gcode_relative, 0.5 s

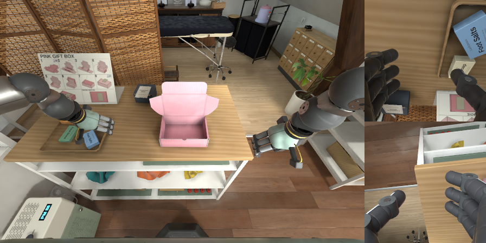R 400 -310 1035, 19 1 -98, 3 100 1, 53, tips 0 -36 145, 23 34 146, 0 34 146, -23 34 146. L 537 367 985, 37 -1 -93, 4 100 1, 68, tips 0 44 145, 23 -43 147, 0 -43 147, -23 -42 147. Base. Head 0 49. Camera 131 -1 1491, 66 0 -75, 0 -100 0

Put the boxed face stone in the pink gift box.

T1 G91 G1 X0.2 Y0.7 Z-0.1 A0.0 B0.0 C0.0 S52.5
T2 G91 G1 X-30.2 Y114.4 Z-10.0 A0.3 B16.1 C0.2 S69.6
